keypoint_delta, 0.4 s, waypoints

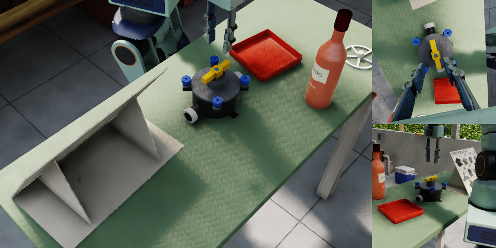R 83 752 913, 0 100 -1, -72 0 70, 44. Camera 992, 0 77 64, 100 0 0

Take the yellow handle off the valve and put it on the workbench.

R498603505502499501502499502
